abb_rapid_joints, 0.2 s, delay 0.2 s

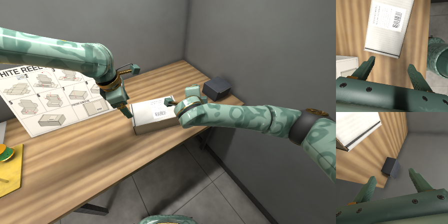R joints 72 25 -86 112 52 -129 32, 557 -115 182, 83 -26 -50, 55 16 82, 79. L joints 122 36 -125 107 116 -64 9, 500 156 188, 15 -14 -98, -95 -30 -10, 80. Torso joints 314. Base. Head 0 50. Camera 152 0 566, 64 0 -77, 0 -100 0
T_ROB_R: MoveAbsJ [72.1,24.9,-85.7,112.1,52.1,-128.9,32.4], vmax, fine, tool0;
T_ROB_R: g_MoveTo 79.4;
T_ROB_L: MoveAbsJ [121.9,36.1,-125.3,107.3,116.0,-63.6,8.8], vmax, fine, tool0;
T_ROB_L: g_MoveTo 79.7;
Set_torso [314.2];
Set_base [0.0,0.0,0.0];
Set_head [0.1,49.9];

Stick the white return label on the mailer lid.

Stop;
